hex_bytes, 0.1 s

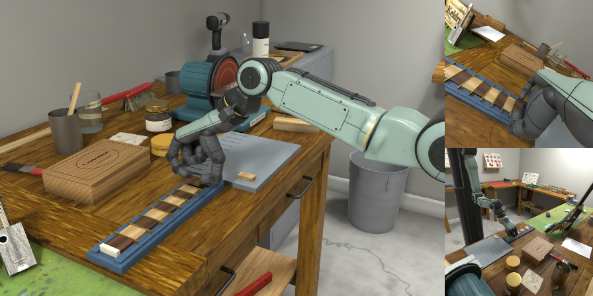R -68 426 783, -8 99 -13, -85 0 52, 19, tips 23 30 129, 23 81 131, 8 54 76, -13 51 68. Base. Camera 463, -1 41 91, 100 2 0

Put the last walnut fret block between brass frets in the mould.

7FA7FD80281281C7F4F7D800800800800800800800800800800800800800800800
